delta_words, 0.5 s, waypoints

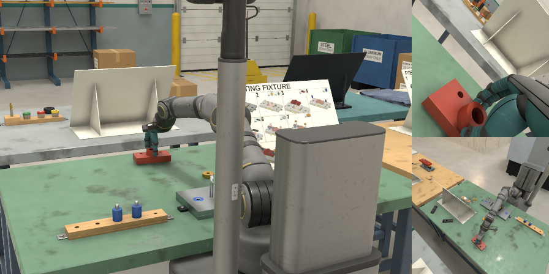R -172 535 1682, -5 99 11, -44 -12 89, 32, tips 12 16 105, 19 60 105, 6 60 105. Base. Camera 578, 1 28 96, 100 -2 0

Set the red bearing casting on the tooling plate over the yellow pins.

R right 1 up 23 near 1 tipaway 0 close 14t505542482i498477492m499479491 B500500500
